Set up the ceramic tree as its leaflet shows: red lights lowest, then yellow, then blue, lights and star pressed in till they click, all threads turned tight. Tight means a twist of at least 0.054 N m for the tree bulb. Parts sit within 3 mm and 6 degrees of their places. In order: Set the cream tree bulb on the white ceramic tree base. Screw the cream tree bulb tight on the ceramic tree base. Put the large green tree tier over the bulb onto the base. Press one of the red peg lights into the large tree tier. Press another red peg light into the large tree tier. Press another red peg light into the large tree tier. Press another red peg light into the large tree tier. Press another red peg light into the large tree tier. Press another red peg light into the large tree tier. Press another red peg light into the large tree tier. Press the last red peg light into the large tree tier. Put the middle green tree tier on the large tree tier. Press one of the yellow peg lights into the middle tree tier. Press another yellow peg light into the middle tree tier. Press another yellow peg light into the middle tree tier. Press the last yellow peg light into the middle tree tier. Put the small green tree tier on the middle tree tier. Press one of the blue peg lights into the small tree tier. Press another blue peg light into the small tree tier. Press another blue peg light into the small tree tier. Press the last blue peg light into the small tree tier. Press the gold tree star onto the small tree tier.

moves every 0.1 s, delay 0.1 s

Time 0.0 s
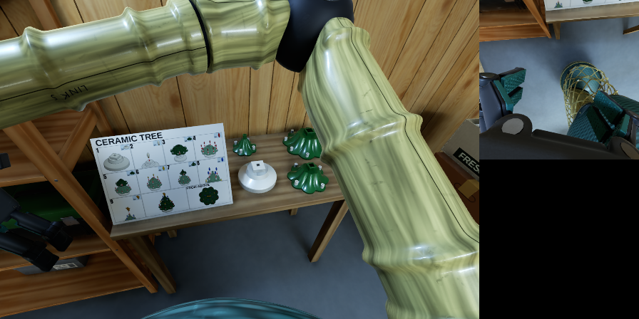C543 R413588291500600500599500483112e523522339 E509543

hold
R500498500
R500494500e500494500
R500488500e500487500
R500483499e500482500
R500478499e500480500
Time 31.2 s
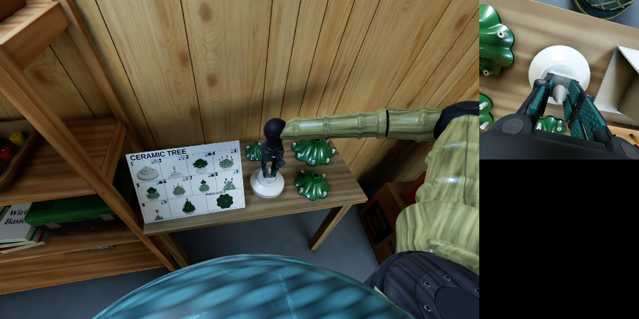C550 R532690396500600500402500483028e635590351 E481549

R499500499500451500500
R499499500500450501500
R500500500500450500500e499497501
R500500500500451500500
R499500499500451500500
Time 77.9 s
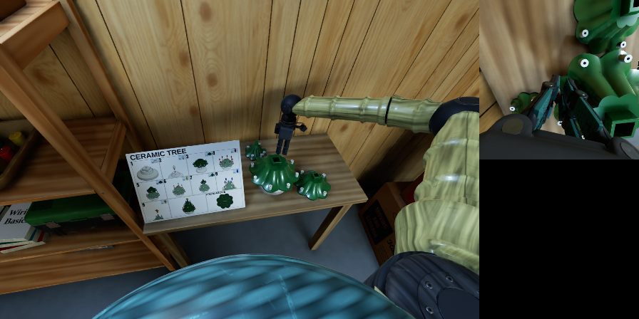C549 R550688424497599490472489404010e633588353 E481549

R500508500499500500500
R500508500
R500509499
hold
R501505500
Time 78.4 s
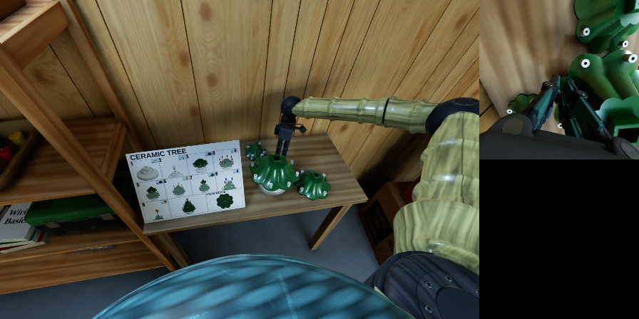C549 R550690425496599488473488405010e632589354 E481549

hold
hold
R500501499502500498500
R500498498505500498500
R500496498506500498500
R500496497506500498500
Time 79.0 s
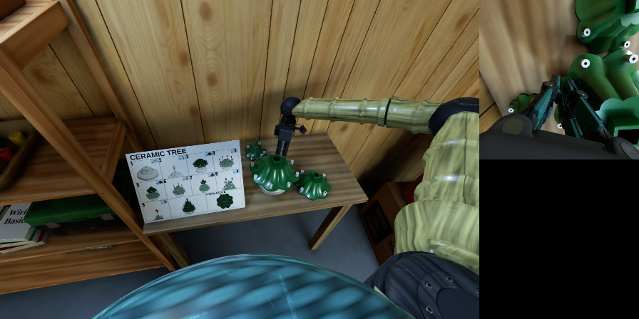C550 R550690424498600493472492404011e633589353 E481549

R499497497505500498500
R499498498503500499510
R499500499501500499507
hold
R500500499500500500500
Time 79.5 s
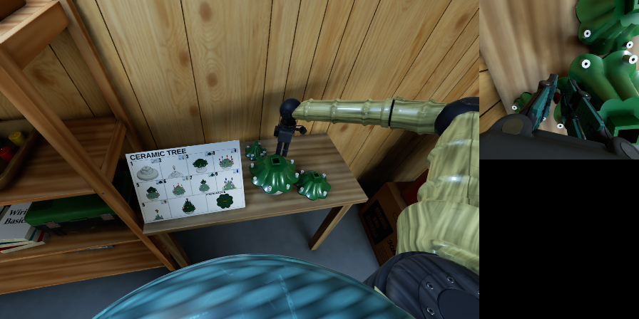C550 R549689423500600500472500404018e635587351 E481549

R500499499
hold
hold
hold
R499488500e502501498
R498477500500501500506e505496496
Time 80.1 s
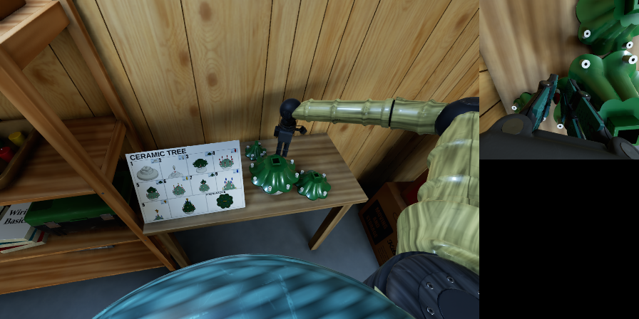C550 R549689423500600500472500404018e635587351 E481549

R488472499500503500500
R475474498500506500500
R461485499500509499500
R451497499500511499500
R447503499500513500500e466506525
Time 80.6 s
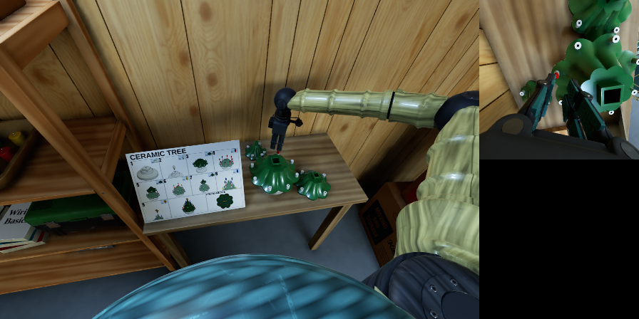C549 R539677423500600500464500407024e631585354 E481549

R447504499500513500500e466508523
R448505498500513500500
R447505498500513500500
R447506498500512500500
R448508498500512500500e459510519
